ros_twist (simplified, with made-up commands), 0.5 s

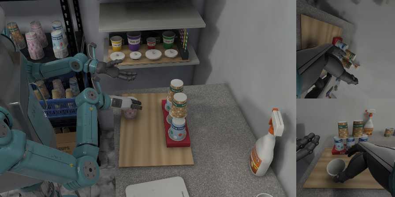R 465 90 1033, 40 58 -71, 83 -56 0, 86, tips 15 -4 124, 21 97 125, 4 97 125. L 488 166 1160, 60 -67 43, -58 0 81, 88, tips 15 5 125, 21 -98 126, 4 -98 126. Base. Camera 263 -729 1812, 25 70 -67, 94 -33 1

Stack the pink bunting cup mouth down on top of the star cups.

right_twist: {linear: {x: 0.028, y: 0.043, z: -0.072}, angular: {x: 0.00, y: 0.00, z: 0.00}}
right_gripper: {position: 0.072}
right_thumb: {thumb_x: 0.000, thumb_y: 0.014, thumb_z: 0.003}
right_index: {index_x: 0.000, index_y: -0.010, index_z: 0.002}
right_middle: {middle_x: -0.001, middle_y: -0.004, middle_z: 0.001}
left_twist: {linear: {x: 0.000, y: 0.000, z: 0.000}, angular: {x: 0.00, y: 0.00, z: 0.00}}
left_gripper: {position: 0.088}
left_thumb: {thumb_x: 0.000, thumb_y: 0.000, thumb_z: 0.000}
left_index: {index_x: 0.000, index_y: 0.000, index_z: 0.000}
left_middle: {middle_x: 0.000, middle_y: 0.000, middle_z: 0.000}
cmd_vel: {linear: {x: 0.000, y: 0.000}, angular: {z: 0.000}}
